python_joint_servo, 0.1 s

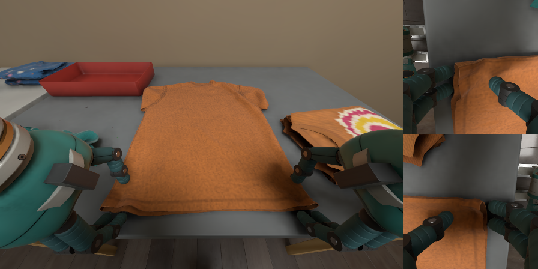R joints 25 46 -44 144 36 -106 -108, 271 -166 826, 23 5 -97, -97 0 -23, 40, tips 0 -29 146, 12 28 147, -12 29 146. L joints 68 54 -88 143 -135 84 108, 269 133 827, 23 -4 -97, 97 1 23, 41, tips 0 30 145, 12 -29 146, -12 -29 146. Torso joints 486. Base. Head 0 45. Camera 189 0 1045, 71 0 -71, 0 -100 0
right.servo_j([0.437, 0.794, -0.766, 2.506, 0.626, -1.844, -1.884])
right.gripper.move(0.040)
right.move_thumb(0.000, -0.029, 0.146)
right.move_index(0.012, 0.028, 0.147)
right.move_middle(-0.012, 0.029, 0.146)
left.servo_j([1.178, 0.941, -1.537, 2.491, -2.353, 1.462, 1.879])
left.gripper.move(0.041)
left.move_thumb(0.000, 0.030, 0.145)
left.move_index(0.012, -0.029, 0.146)
left.move_middle(-0.012, -0.029, 0.146)
torso.move(0.486)
base.move(0.000, 0.000, 0.000)
head.move(-0.001, 0.786)

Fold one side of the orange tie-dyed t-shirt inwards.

right.servo_j([0.504, 0.806, -0.756, 2.474, 0.794, -1.872, -1.813])
right.gripper.move(0.042)
right.move_thumb(0.000, -0.030, 0.146)
right.move_index(0.012, 0.029, 0.147)
left.servo_j([1.212, 0.960, -1.510, 2.465, -2.199, 1.417, 1.804])
left.gripper.move(0.045)
left.move_thumb(0.000, 0.032, 0.145)
left.move_index(0.012, -0.031, 0.146)
left.move_middle(-0.012, -0.031, 0.146)
